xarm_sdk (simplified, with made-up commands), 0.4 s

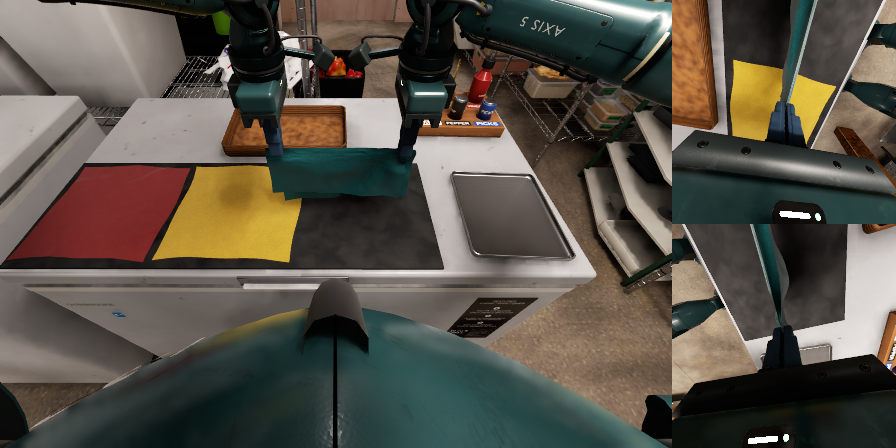R 496 -115 999, 0 0 -100, 100 -2 0, 2. L 499 98 999, 1 -1 -100, -100 2 -1, 2. Base. Head 0 52. Camera 104 -1 1297, 61 0 -79, 0 -100 0
right.set_servo_cartesian([496.0, -115.4, 999.4, -179.8, 0.0, 89.0])
right.set_gripper_position(18)
left.set_servo_cartesian([499.1, 97.6, 999.0, -179.5, -0.3, -90.9])
left.set_gripper_position(15)
base.move(0.0, 0.0, 0.0)
head.move(-0.1, 52.1)

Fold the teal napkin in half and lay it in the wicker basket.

right.set_servo_cartesian([496.1, -115.8, 999.5, -179.8, 0.1, 89.0])
right.set_gripper_position(41)
left.set_servo_cartesian([499.1, 98.2, 998.9, -179.5, -0.3, -90.8])
left.set_gripper_position(0)
base.move(0.0, 61.4, 0.0)
head.move(0.0, 52.1)
